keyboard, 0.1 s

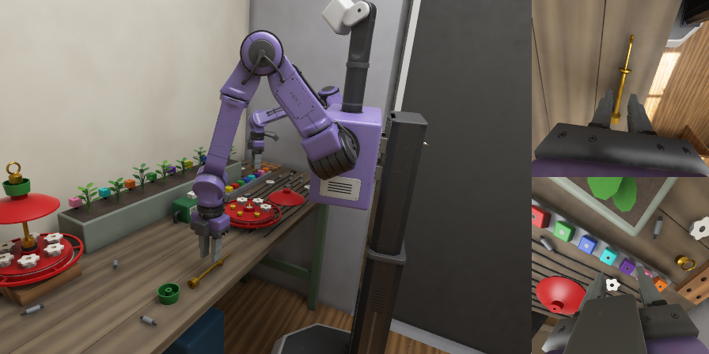R -21 488 1545, 0 100 -1, -23 1 97, 54. L -124 521 814, 0 100 0, 88 0 -48, 28. Base. Camera 1381, 2 33 94, 100 -5 0

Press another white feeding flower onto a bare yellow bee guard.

R> a9 f3 w22 q1
